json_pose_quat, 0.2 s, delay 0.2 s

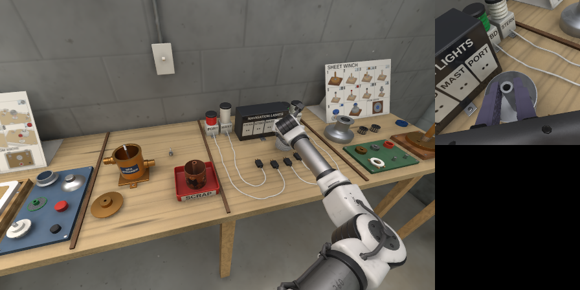R 817 -524 95, 61 -55 -57, -67 -74 -1, 19. Base. Head -18 39. Camera 252 -26 575, 74 -23 -63, -30 -95 0
{"arm": {"position": [0.817, -0.524, 0.095], "rotation": [0.165, 0.826, -0.321, 0.432], "gripper": 0.019}, "base": [0.000, 0.000, 0.000], "head": [-0.308, 0.685]}

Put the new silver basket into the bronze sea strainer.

{"arm": {"position": [0.817, -0.524, 0.106], "gripper": 0.000}}
